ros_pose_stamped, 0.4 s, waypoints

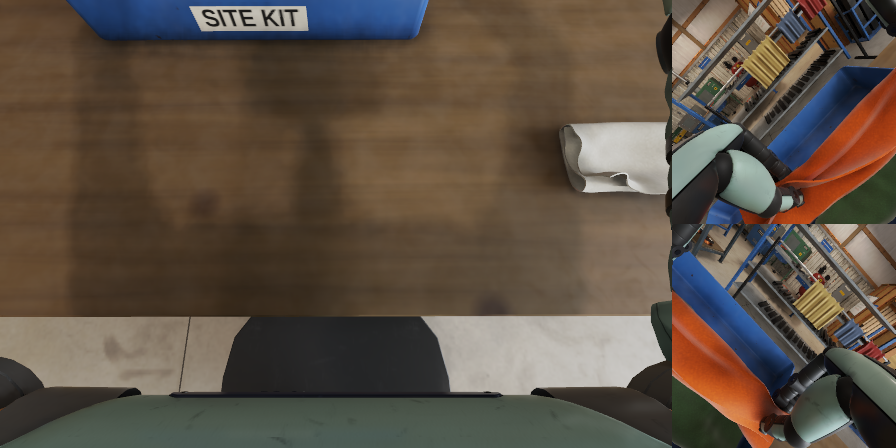R 697 -85 146, 16 3 -99, 99 3 16, 4, tips 13 24 105, 18 39 104, 4 43 105. L 696 82 147, 15 -3 -99, -99 2 -15, 3, tips 10 -29 105, 14 -43 105, 4 -45 104. Base. Head 0 55. Camera 226 0 309, 27 0 -96, 0 -100 0
right_pose: {position: {x: 0.6968, y: -0.0854, z: 0.1460}, orientation: {x: 0.692, y: 0.718, z: 0.065, w: 0.047}}
right_gripper: {position: 0.0043}
right_thumb: {thumb_x: 0.0125, thumb_y: 0.0242, thumb_z: 0.1046}
right_index: {index_x: 0.0180, index_y: 0.0387, index_z: 0.1043}
right_middle: {middle_x: 0.0035, middle_y: 0.0434, middle_z: 0.1047}
left_pose: {position: {x: 0.6962, y: 0.0823, z: 0.1473}, orientation: {x: -0.696, y: 0.714, z: -0.063, w: 0.046}}
left_gripper: {position: 0.0027}
left_thumb: {thumb_x: 0.0101, thumb_y: -0.0289, thumb_z: 0.1049}
left_index: {index_x: 0.0142, index_y: -0.0430, index_z: 0.1054}
left_middle: {middle_x: 0.0038, middle_y: -0.0455, middle_z: 0.1038}
base: {forward: 0.0000, left: 0.0000, turn_left: 0.000}
head: {pan: 0.000, tilt: 0.959}

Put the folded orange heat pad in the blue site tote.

right_pose: {position: {x: 0.6977, y: -0.0858, z: 0.1456}, orientation: {x: 0.692, y: 0.718, z: 0.063, w: 0.046}}
right_gripper: {position: 0.0003}
right_thumb: {thumb_x: 0.0142, thumb_y: 0.0425, thumb_z: 0.0988}
right_index: {index_x: 0.0159, index_y: 0.0277, index_z: 0.0993}
right_middle: {middle_x: 0.0035, middle_y: 0.0391, middle_z: 0.1023}
left_pose: {position: {x: 0.6970, y: 0.0822, z: 0.1463}, orientation: {x: -0.695, y: 0.715, z: -0.062, w: 0.045}}
left_gripper: {position: 0.0000}
left_thumb: {thumb_x: 0.0148, thumb_y: -0.0493, thumb_z: 0.0974}
left_index: {index_x: 0.0168, index_y: -0.0297, index_z: 0.1002}
left_middle: {middle_x: 0.0039, middle_y: -0.0427, middle_z: 0.1025}
base: {forward: 0.0001, left: 0.0000, turn_left: 0.000}
